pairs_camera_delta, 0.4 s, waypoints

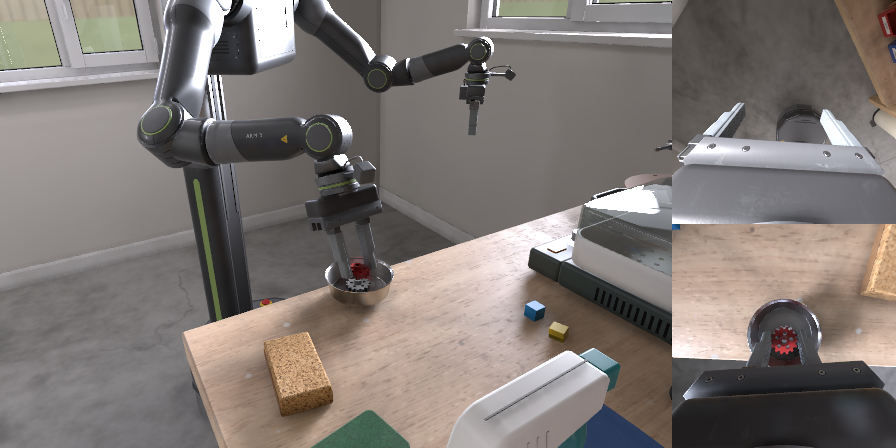R 35 67 741, 24 96 12, -82 27 -51, 37. L 402 -288 1366, 3 90 43, -29 42 -86, 110. Camera 431, -3 -90 -42

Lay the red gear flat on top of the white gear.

R: position x=+0 y=+8 z=+4 rotation rx=+0.1 ry=-0.5 rz=-0.2 grip=+13 | L: position x=+0 y=+0 z=+0 rotation rx=-0.1 ry=+0.0 rz=+0.0
